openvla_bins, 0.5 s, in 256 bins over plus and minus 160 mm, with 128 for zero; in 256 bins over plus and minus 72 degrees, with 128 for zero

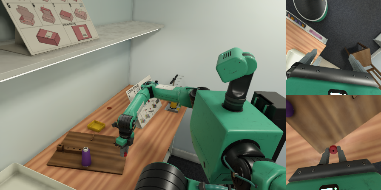R -104 327 1160, -8 90 42, 54 -32 78, 27. L 6 327 373, -8 90 44, 8 44 -89, 110. Base. Camera 881, 8 -90 -43

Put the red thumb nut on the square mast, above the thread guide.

168 63 183 130 113 121 0 128 128 128 128 128 128 255 128 128 128
